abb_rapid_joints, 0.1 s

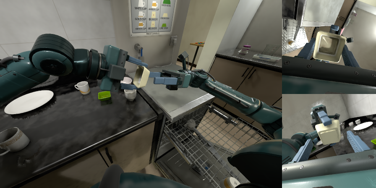R joints 45 64 -39 114 -12 51 116, 391 -126 1077, -4 98 17, 97 8 -24, 91. L joints 88 30 -64 120 81 -51 119, 392 -86 1084, 25 -87 -43, 26 -37 89, 67. Torso joints 284. Base. Head -14 37. Camera 114 -21 1226, 78 -19 -60, -24 -97 0
T_ROB_R: MoveAbsJ [45.3,64.2,-39.3,114.3,-12.3,51.2,115.6], vmax, fine, tool0;
T_ROB_R: g_MoveTo 91.1;
T_ROB_L: MoveAbsJ [87.6,30.3,-64.0,119.8,80.9,-50.8,119.3], vmax, fine, tool0;
T_ROB_L: g_MoveTo 67.1;
Set_torso [283.6];
Set_base [0.0,0.0,0.0];
Set_head [-14.0,36.9];

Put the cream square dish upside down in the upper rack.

T_ROB_R: MoveAbsJ [48.1,62.1,-41.5,116.2,-14.9,46.9,118.1], vmax, fine, tool0;
T_ROB_L: g_MoveTo 61.3;
Set_head [-13.9,36.9];
